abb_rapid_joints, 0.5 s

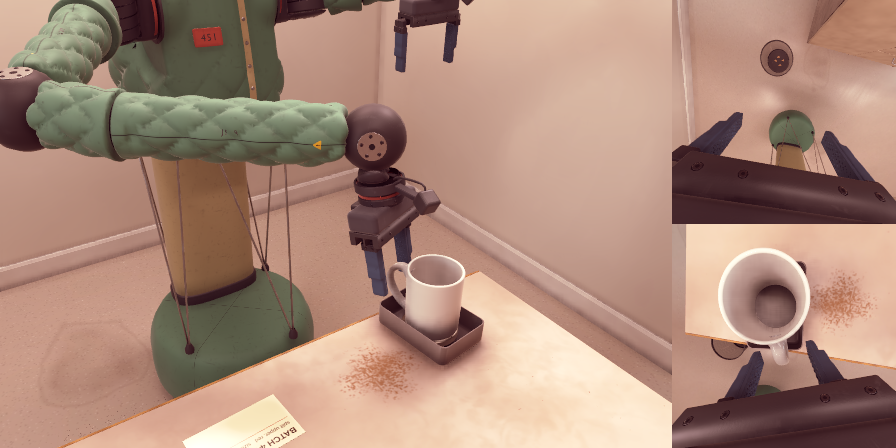R joints 88 30 -89 83 82 -79 31, 942 -97 74, 19 7 -98, 38 -93 0, 60. L joints 106 57 -88 126 105 -97 70, 600 231 256, 0 0 -100, 0 -100 0, 110. Torso joints 634. Camera 1500 -553 587, -72 46 -51, 54 84 0
T_ROB_R: MoveAbsJ [87.7,30.5,-88.8,82.6,81.5,-79.4,30.6], vmax, fine, tool0;
T_ROB_R: g_MoveTo 59.9;
T_ROB_L: MoveAbsJ [105.6,57.5,-87.8,125.8,105.4,-97.4,69.5], vmax, fine, tool0;
T_ROB_L: g_MoveTo 110.0;
Set_torso [634.3];

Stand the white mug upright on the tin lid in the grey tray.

T_ROB_R: MoveAbsJ [93.7,34.0,-88.5,88.8,86.0,-83.5,32.9], vmax, fine, tool0;
T_ROB_L: MoveAbsJ [105.8,57.5,-88.0,125.8,105.4,-97.2,69.4], vmax, fine, tool0;
